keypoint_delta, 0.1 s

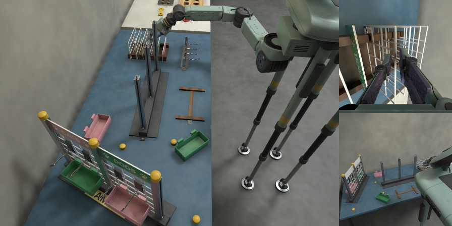R -120 795 1329, -70 71 8, -70 -71 8, 16. Base. Camera 931, 0 75 66, 100 0 0

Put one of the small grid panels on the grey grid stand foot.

R500500500489488501511510499 B500500500
